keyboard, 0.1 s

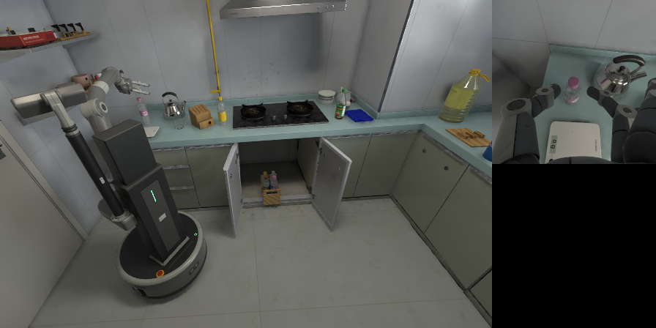R -902 507 1714, -3 65 76, 100 -3 6, 47, tips 0 -37 176, 30 124 157, 0 34 178, -30 122 159. Base. Camera 1605, -3 59 81, 100 6 0

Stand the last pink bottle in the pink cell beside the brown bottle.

> d1 f2 w1
